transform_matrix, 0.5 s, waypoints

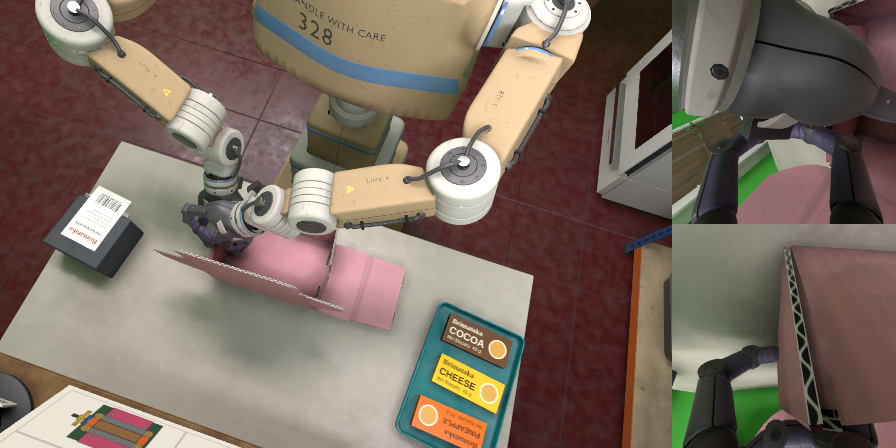R 462 -105 19, 56 18 -81, -14 98 12, 4, tips 0 -12 129, 0 9 130. L 459 -150 100, 16 -71 -69, 9 70 -71, 0, tips 0 7 131, 0 -6 132. Base. Camera 631 156 854, -35 -9 -93, -39 92 6
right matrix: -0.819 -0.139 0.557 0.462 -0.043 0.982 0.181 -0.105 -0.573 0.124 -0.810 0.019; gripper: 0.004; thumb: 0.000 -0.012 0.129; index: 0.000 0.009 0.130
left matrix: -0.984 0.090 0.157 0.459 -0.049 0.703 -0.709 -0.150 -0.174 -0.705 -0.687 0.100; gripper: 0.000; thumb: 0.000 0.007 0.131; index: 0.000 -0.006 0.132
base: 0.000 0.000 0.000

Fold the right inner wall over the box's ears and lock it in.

right matrix: -0.819 -0.139 0.557 0.462 -0.042 0.982 0.183 -0.104 -0.572 0.126 -0.810 0.019; gripper: 0.000; thumb: 0.000 -0.001 0.122; index: 0.000 -0.009 0.119
left matrix: -0.983 0.091 0.161 0.459 -0.052 0.703 -0.710 -0.147 -0.177 -0.706 -0.686 0.074; thumb: 0.000 0.007 0.129; index: 0.000 -0.001 0.128
